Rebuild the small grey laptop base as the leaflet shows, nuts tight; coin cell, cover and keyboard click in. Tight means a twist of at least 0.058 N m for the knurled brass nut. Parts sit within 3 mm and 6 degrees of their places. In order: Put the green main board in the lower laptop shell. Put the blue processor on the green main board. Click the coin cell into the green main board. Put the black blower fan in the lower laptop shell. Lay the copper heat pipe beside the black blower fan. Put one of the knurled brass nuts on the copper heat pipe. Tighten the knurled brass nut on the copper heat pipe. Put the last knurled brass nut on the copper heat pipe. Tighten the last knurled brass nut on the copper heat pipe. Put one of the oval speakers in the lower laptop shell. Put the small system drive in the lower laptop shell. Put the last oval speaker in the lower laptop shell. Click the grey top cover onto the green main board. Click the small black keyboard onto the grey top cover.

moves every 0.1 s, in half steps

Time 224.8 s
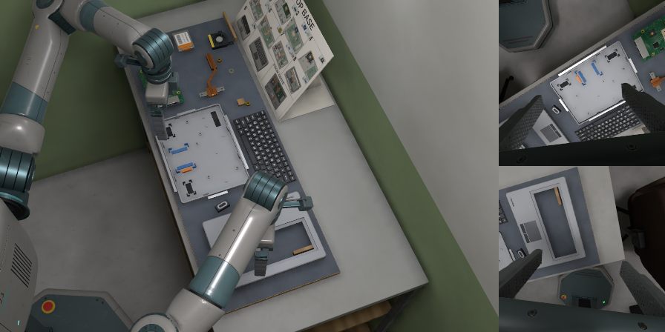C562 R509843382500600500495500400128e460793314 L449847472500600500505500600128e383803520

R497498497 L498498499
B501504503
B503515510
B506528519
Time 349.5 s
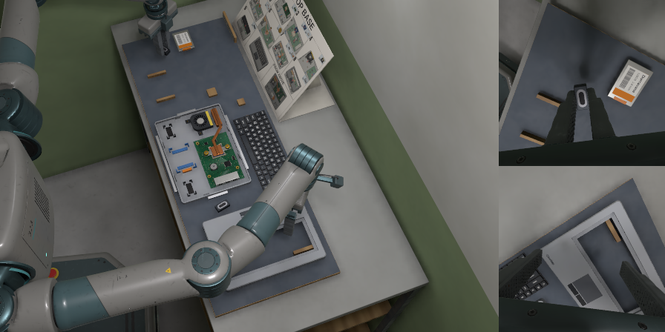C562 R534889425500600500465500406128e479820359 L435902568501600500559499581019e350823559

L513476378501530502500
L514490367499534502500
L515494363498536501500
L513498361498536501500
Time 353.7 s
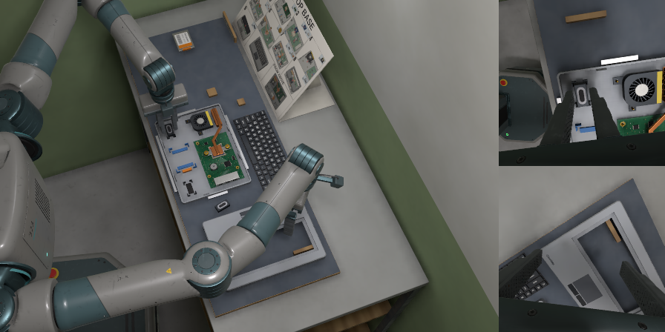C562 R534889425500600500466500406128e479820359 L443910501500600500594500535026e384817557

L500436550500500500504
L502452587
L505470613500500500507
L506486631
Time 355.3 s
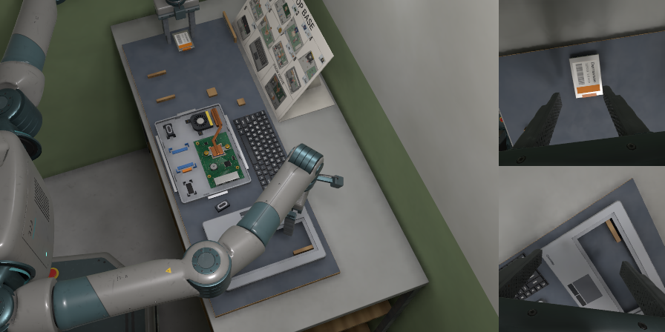C562 R534889425500600500466500406128e479820359 L448903584500600498594500534068e366819560

L504530545
L501524518
hold
L499502498
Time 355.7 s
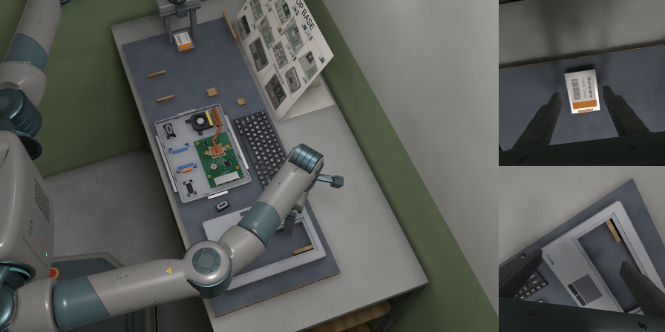C562 R534889425500600500466500406128e479820358 L448907588500600499594500534068e369819560

hold
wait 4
L499496496
hold
hold
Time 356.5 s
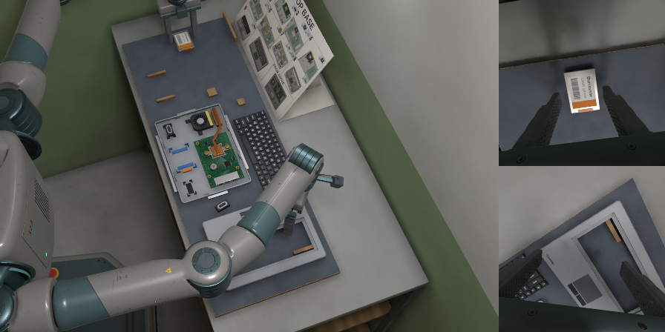C562 R534889425500600500466500406128e479820359 L449907588500600500594500534068e370819560

L499496498
hold
Le510488499
hold
L499504498
L499518498
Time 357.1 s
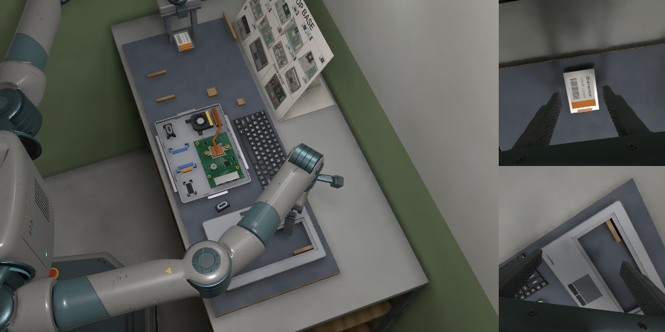C562 R534889425500600500466500406128e479820359 L449907588501600500594500534068e370819560

L499530498502498501500
L497532497
L498522499
L497512497500500500500
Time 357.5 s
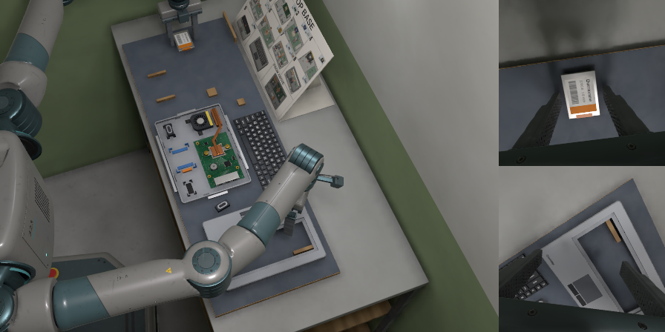C562 R534889425500600500466500406128e479820359 L449912588500600501594500535068e372820559

L498502499
hold
L498496499500500500460
L499496496500500500460
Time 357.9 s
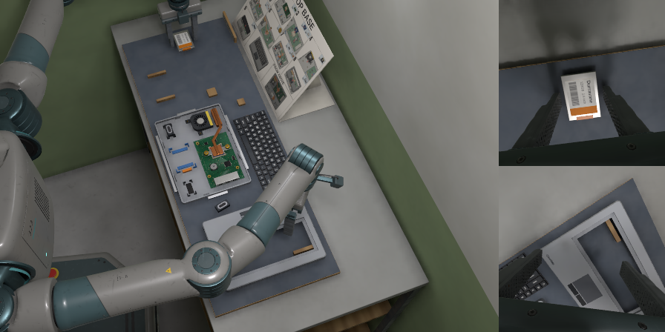C562 R534889425500600500466500406128e479820359 L449913588500600500594500535068e372820559

L499496496500500500460
L499496498500500500490
L498496499500500500490
L498496499502500499490
hold
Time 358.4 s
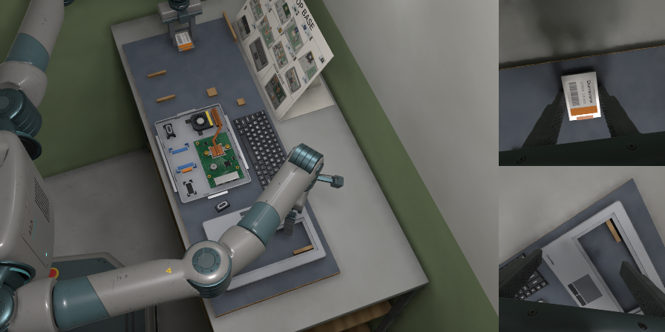C562 R534889425500600500466500406128e479820359 L449913588500600500594500535053e372820559

hold
hold
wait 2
L497476497
L498454494
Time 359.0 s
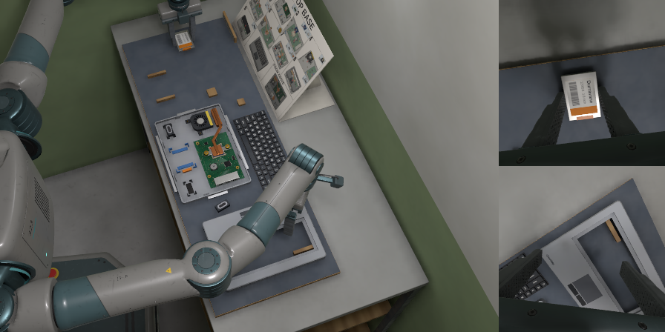C562 R534889425500600500466500406128e479820359 L449913588500600501594500535053e372820559

L499434482
L499430461
L500442425498500501500
L503462393
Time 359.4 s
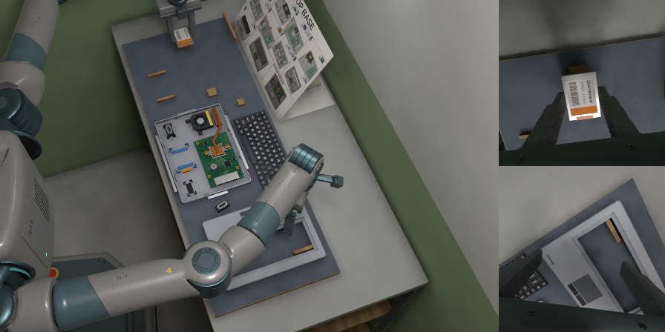C562 R534889425500600500466500406128e479820359 L449902583500600501594499535053e368819560

L503480372
L504490362
L504494360
L503496358
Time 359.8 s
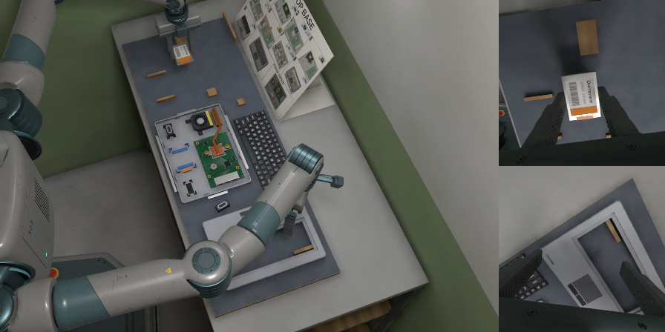C562 R534889425500600500466500406128e479820359 L450900561500600501594500535053e365819560

L503498358
L503498358
L503498358
L503498358
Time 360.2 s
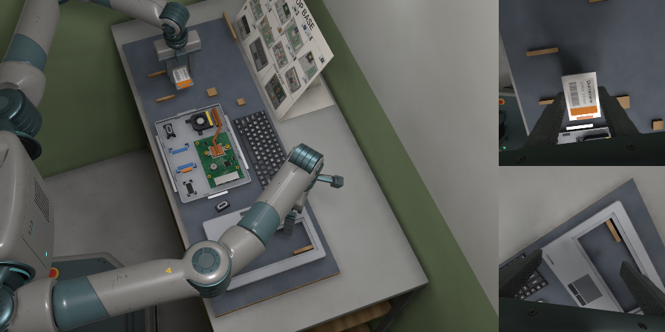C562 R534889425500600500466500406128e479820359 L451900538500600501594500535053e370819560

L503498358
L503498358498502499500
L505496357
Re499502511 L503498358e597448477
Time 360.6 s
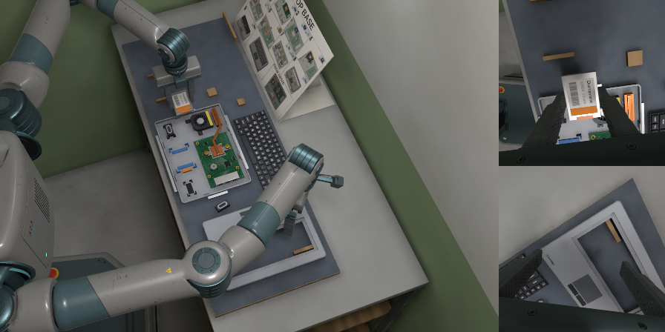C562 R534889425500600500466500406128e479820359 L452900515501600501594499535053e380818558

L504496360e610440469
L503496358e616440463
L501498358e624458452
L501508371e614478453
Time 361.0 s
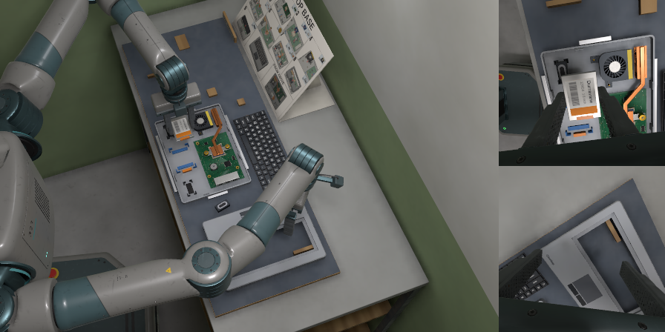C562 R534889425500600500465500406128e479820359 L453900492501600500594499534053e398810553

L502522398
L500534427
L499536459
L498530480
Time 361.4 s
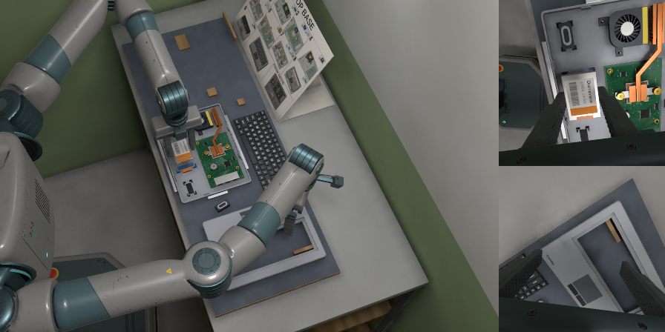C562 R534889425500600500466500406128e479820359 L453905478500600500594500534053e411810547

L498516492
hold
L499500498
hold
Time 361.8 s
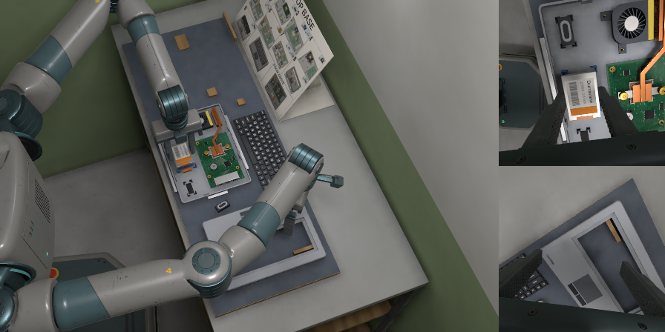C562 R534889425500600500466500406128e479820359 L454907478501600499594500534053e412811547

hold
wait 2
L498502499
L498506499
L498508499502498501500
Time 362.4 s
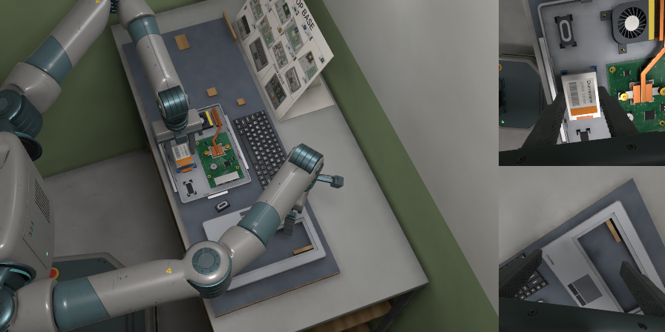C562 R534889425500600500465500406128e479820359 L454908478500600500594500534053e412811546

L499510498
L499510498
L499510498
L498510499
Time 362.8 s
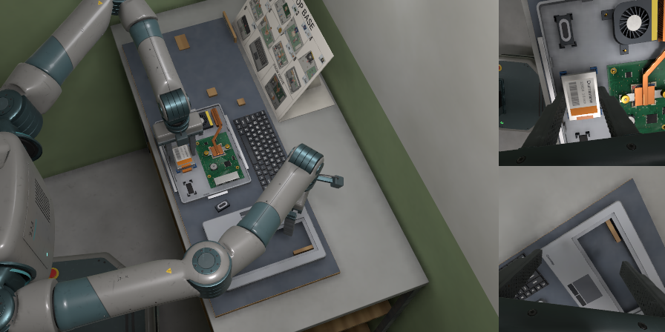C562 R534889425500600500466500406128e479820359 L454910478500600500594500535053e414812546

L498510499
L498510499
L497508497
L497506497
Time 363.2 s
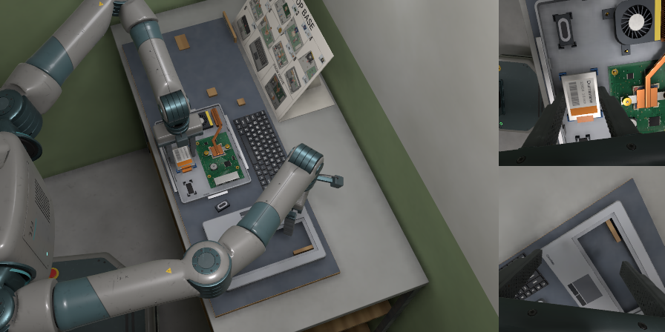C562 R534889425500600500466500406128e479820359 L454912478500600500594500535053e414813546

L499502496500500500510
L499500498500500500504
hold
L498498499
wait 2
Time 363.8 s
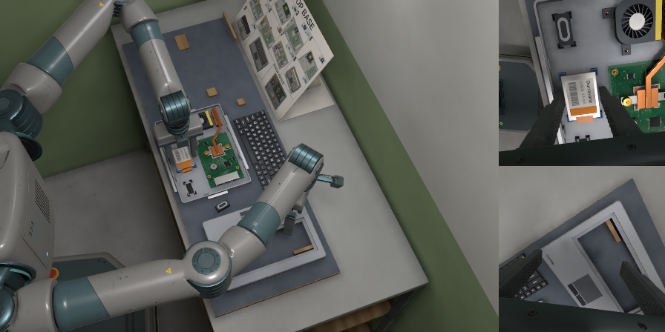C562 R534889425500600500466500406128e479820359 L454913478500600500594500535057e414814546

hold
R502488485500504500500 L498478499
R510478468500510500500 L501458496500502500500
R522476438500520500500 L510440483500514500500
R529482413500528500500 L523436464500530500497
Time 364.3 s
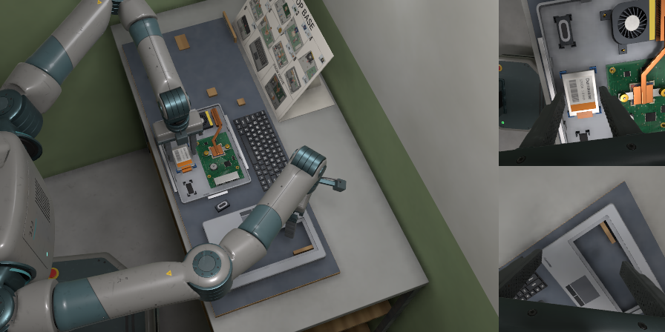C562 R536887421500600500461500408128e479818356 L454908477500600500594500533057e413811546

R535494403500532500500 L541450440500552500500e564462455
R533506410500528500500 L557466423500570500494
R525516433500520500500 L565484413500582500500
R515520456500512500500 L565492413500586500494
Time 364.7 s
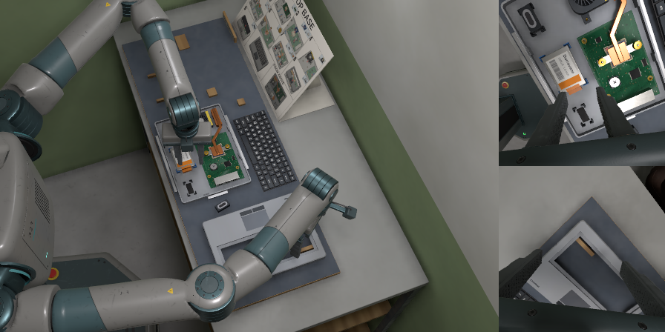C562 R541888406500600500447500415128e481819345 L462901466500600500600500499048e425806537

R504514478 L561498416500588500500
R499508490500504500500 L561498416500588500495e581494421
L563500414499588498500
L564500411499586498497
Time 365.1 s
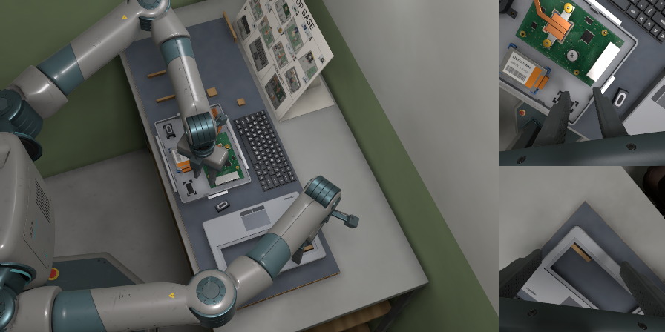C562 R542890404500600500444500417128e481820343 L473901453499600501587501450037e439805524

L561510416499578498500
L553520425498566501500
L539530447498546501500
L522532469499528498500
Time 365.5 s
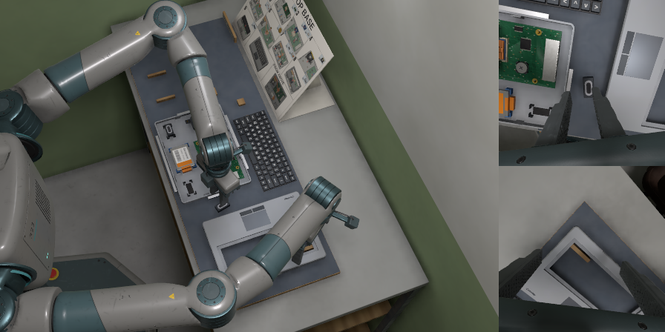C562 R543890404500600500444500417128e481820343 L483904440499600500560501420034e449808512

L509522487
R496496499 L501512496499506498500
hold
hold
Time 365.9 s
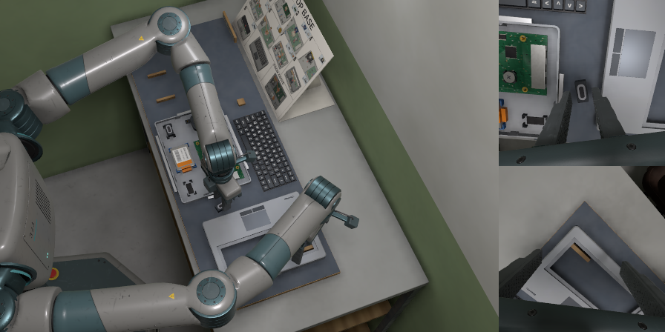C562 R542890404500600500444500417128e481820343 L484907439500600500555500417034e450810511

hold
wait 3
R496498501 L496498499
hold
hold
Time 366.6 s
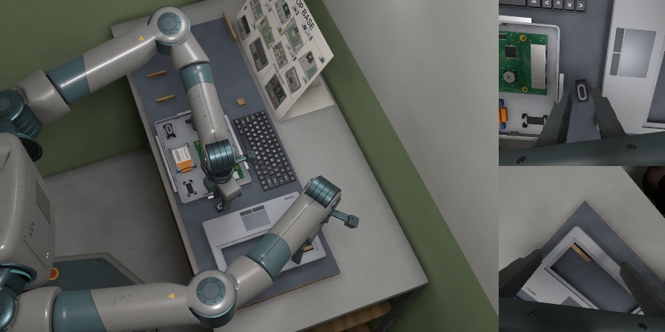C562 R542890404500600500444500417128e481820344 L484907439500600500555500417034e450810511

hold
hold
L500514500e505506495
R497498497 L500530500
L499538498
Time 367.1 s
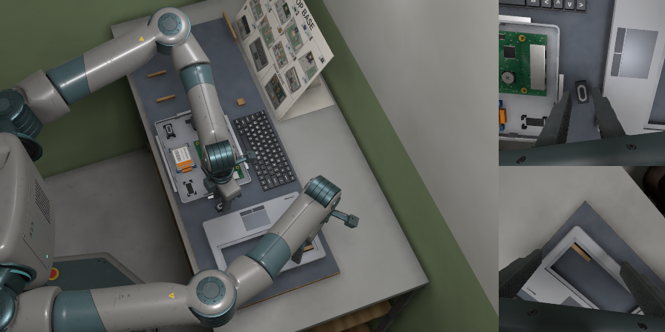C562 R542890404500600500444500417128e481820344 L484909439500600500555500417034e451811511

L499534498
L499520498
hold
hold
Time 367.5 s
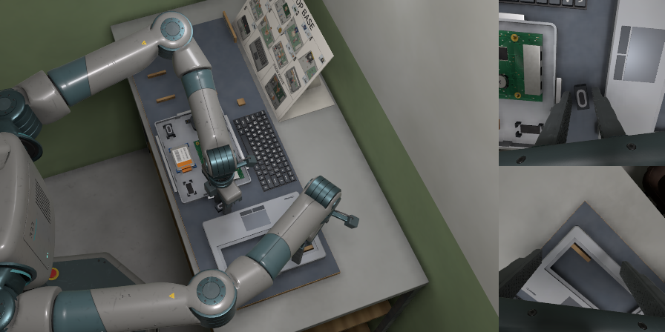C562 R542890404500600500444500417128e481820344 L484914439500600500555500417034e451813510

L498500499499500498466
R498498499
hold
hold
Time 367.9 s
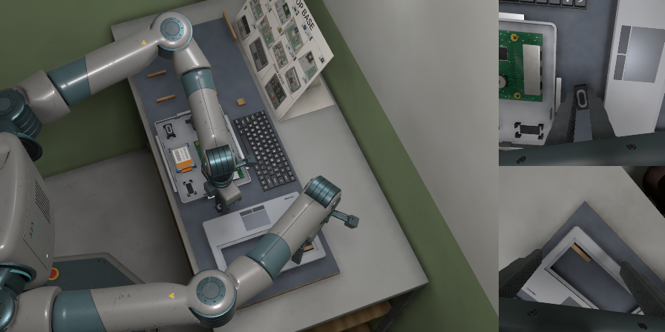C562 R542890404500600500444500417128e481820344 L484914439500600500555500417019e451813510

hold
hold
L498480499
L498460499500498500500
L496438501500492500500
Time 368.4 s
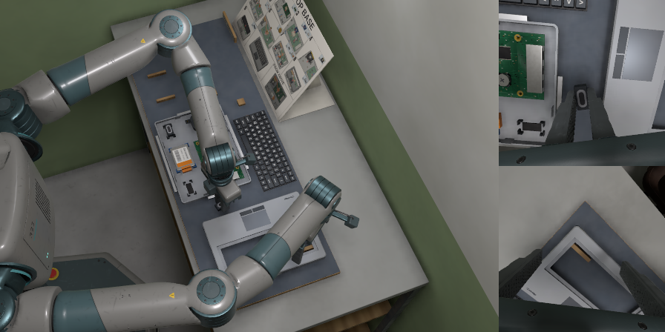C562 R542890404500600500444500417128e481820344 L484911439501600500556500417019e451812511

L490430503500484500500
L474438511501462502500e484464517
L460454520501442502500e478468525
L449472527501426502500e474478532
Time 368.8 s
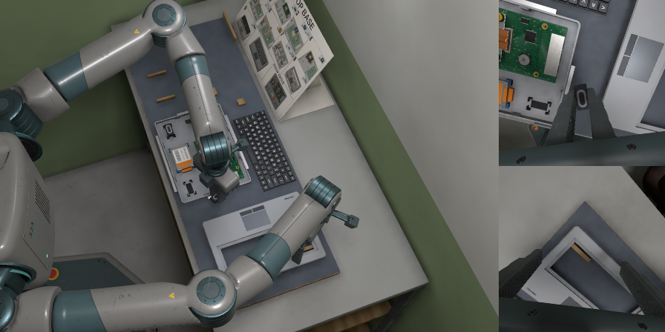C562 R542890404500600500444500417128e481820344 L480901441500600500573500432019e448806514

L448484529500420500500e472484533
L446492530502416499500e472494535
L447496527500416500500e473496530
L447498527501416502500e474504532
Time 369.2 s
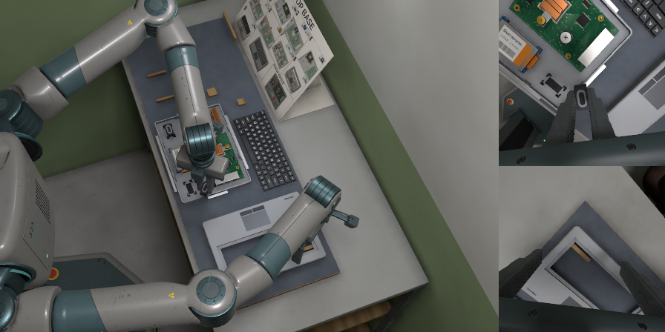C562 R542890404500600500444500417128e481820344 L472900446501600500595499467019e443804520

L447500527501416502500e472508535
L446508530501418502500e473512530
L447514527501424502500
L458524522501438502500
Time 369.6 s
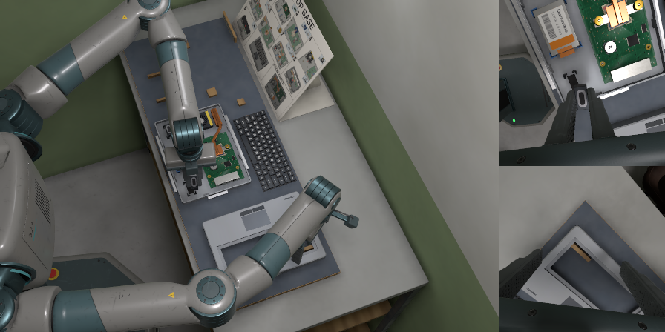C562 R542890404500600500444500417128e481820344 L463902451500600500598500519019e438805526

L469528515500452500500
L481530507502472499500
L490526501
hold
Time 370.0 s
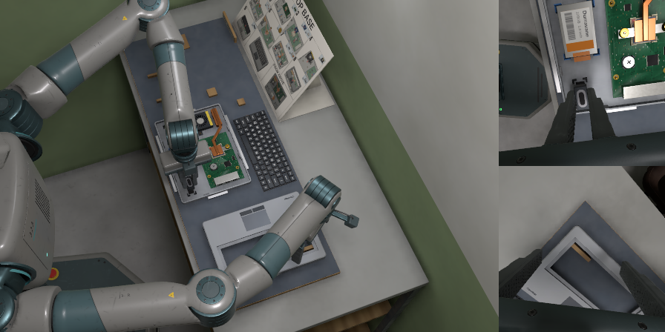C562 R542890404500600500444500417128e481820344 L460907453500600500594500535019e436808528

hold
L499500498500500500500
hold
hold
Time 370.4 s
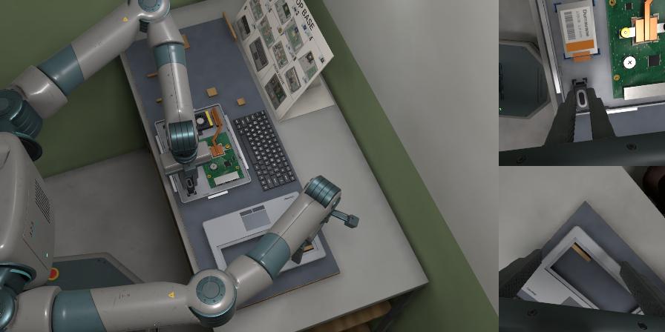C562 R542890404500600500444500417128e481820344 L460907453500600500594500535019e437809528

hold
L498500499
L498504499
L496508499
L496510499
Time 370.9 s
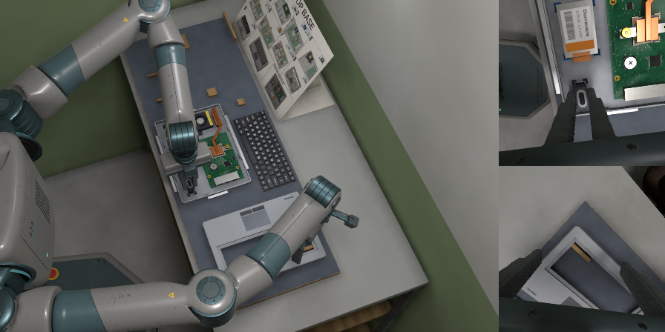C562 R542890404500600500444500417128e481820344 L460908453500600500594500535019e437810528

L495512497
L497512497499500498500
L498512499
L499510498
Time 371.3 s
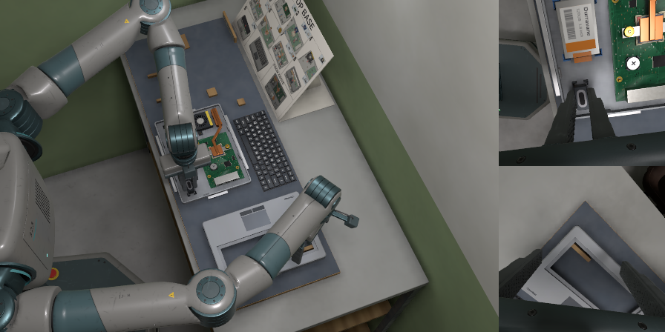C562 R542890404500600500444500417128e481820344 L460910453500600500594500535019e437811528

L498510499
L499510498500500500500
L498508499
hold
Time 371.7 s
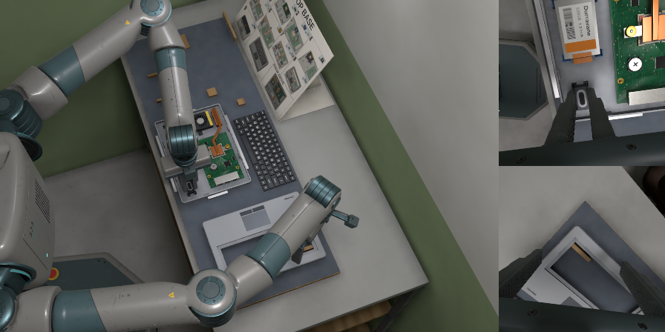C562 R542890404500600500444500417128e481820344 L460912453500600500594500535019e437813528

L498500499500500500510
L499498498500500500507
hold
L499498496
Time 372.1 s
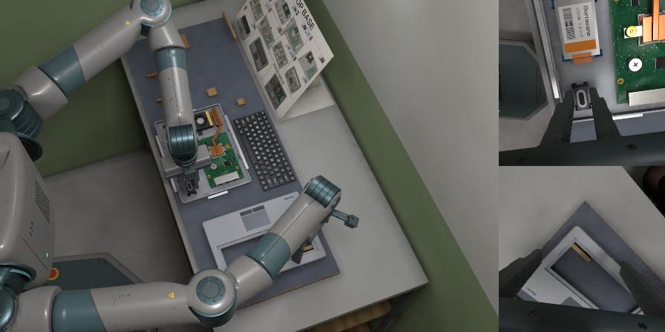C562 R542890404500600500444500417128e481820344 L460913453500600500594500535026e437813528

hold
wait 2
R497476497 L498480499
R496450495500502500500 L499460498500502500500
R499412490500504500500 L514442490500514500500e502460493
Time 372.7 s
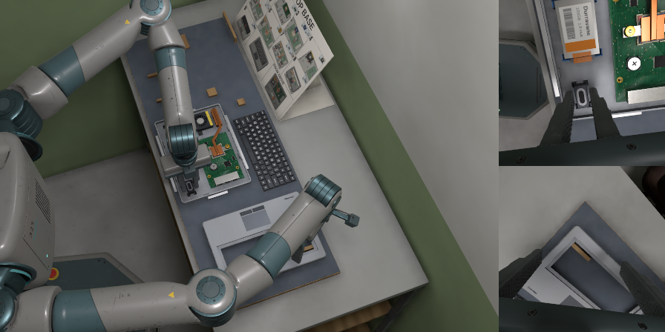C562 R543887404500600500444500417128e481818344 L460910453500600500594500535026e436811528

R501386483500506500500 L530438481500530500509e513456480
R509374464500506500500 L555450466500550500500e531464462
R515380444500508500500 L576466453500568500519e545478446
R525410414500508500500 L585482449500580500500
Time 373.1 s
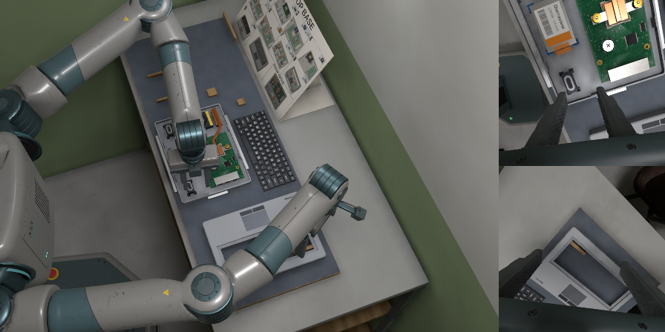C562 R544868400500600500441500419128e481808342 L468902449500600499599500511052e440805523

R534444393500508500500 L589492448500584500517
R538478383500506500500 L585496449500586500500
R534498393500506500500 L583498449499586498516
R525512418 L580498452499586498500e545512437
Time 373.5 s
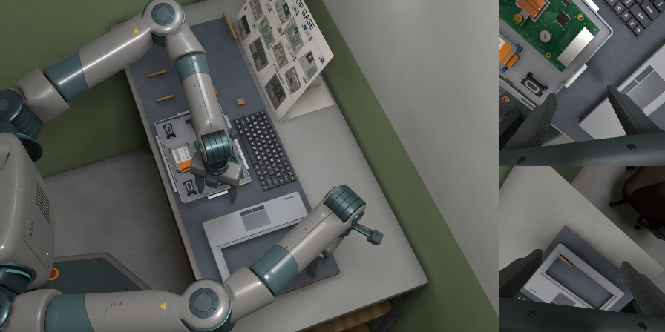C562 R550862382500600500438500422128e481805333 L482901440499600500593501463085e448806513

R514520446 L583498454499586498514e544510434
R504516472 L584498453499586498500
L586502451499584498506
L582510452499576498500
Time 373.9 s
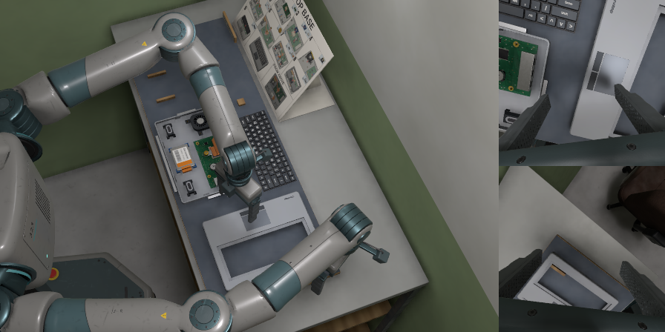C562 R552865375500600500437500422128e481806329 L497901433499600500564501423105e455808502

L573518456499566498500
L552526471499548498500
L532528482499532496500
L514518492
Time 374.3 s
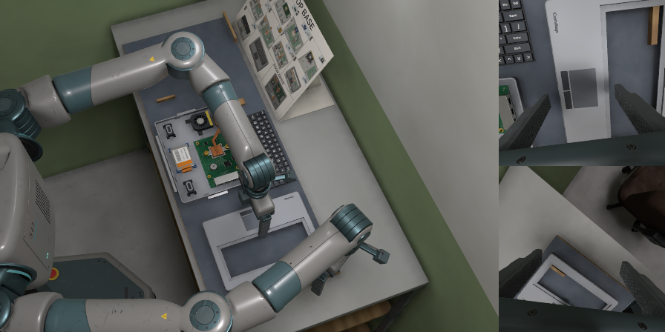C562 R553865375500600500437500422128e481806329 L506905427499600500539501408105e460813493

hold
hold
hold
L498500501
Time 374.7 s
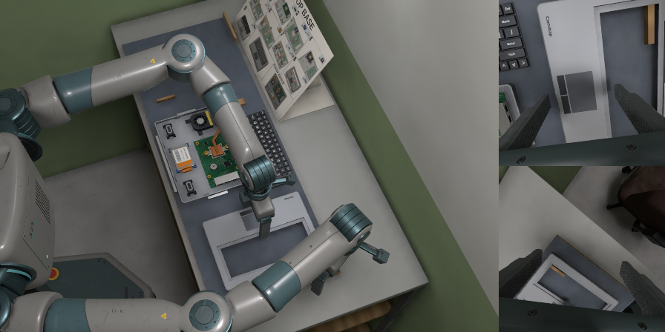C562 R552865375500600500437500422128e481806329 L508906426500600500535500406105e460814493

hold
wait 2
R496498501 L498498501
hold
hold
